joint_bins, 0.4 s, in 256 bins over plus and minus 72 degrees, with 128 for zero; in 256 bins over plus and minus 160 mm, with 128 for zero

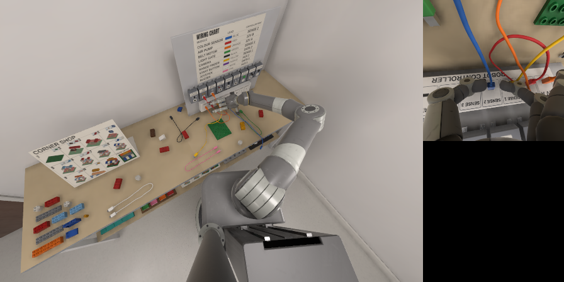R joints 51 89 61 85 -78 20 -98, 797 -3 72, 55 43 -71, -48 86 16, 23, tips 0 -24 158, 30 125 157, 0 22 160, -30 123 158. Torso joints 860. Base. Head -4 62. Camera 4 152 930, 47 -3 -88, -7 -100 0

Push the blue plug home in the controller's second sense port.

132 130 127 131 129 118 132 39 128 128 128 128 128 128 128 128 128 128 128 128 126 128 128 128 128 128
